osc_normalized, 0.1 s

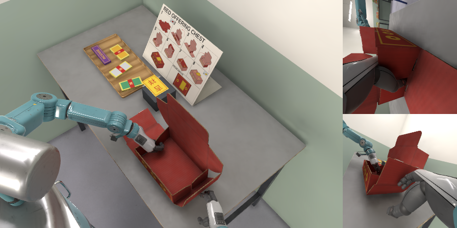R 496 -202 83, 0 56 -83, 67 61 42, 67, tips 15 5 124, 22 87 125, 4 88 125. L 547 129 21, 64 -1 -77, 0 100 -1, 0, tips 16 -42 123, 20 -54 124, 4 -53 124. Base. Camera 207 -404 1173, 35 45 -83, 78 -62 -1

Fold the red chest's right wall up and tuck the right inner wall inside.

[0.017, 0.051, 0.036, 0.003, -0.063, 0.099, -0.39, 0.000, 0.007, 0.000, -0.007, -0.008, 0.001, 0.000, 0.000, 0.000, 0.000, 0.000, 0.000, 0.000, 0.000, 0.000, 1.00, 0.000, 0.000, 0.000, 0.000, -0.010, 0.004, 0.000, 0.000, 0.000, 0.000, 0.000, 0.000]
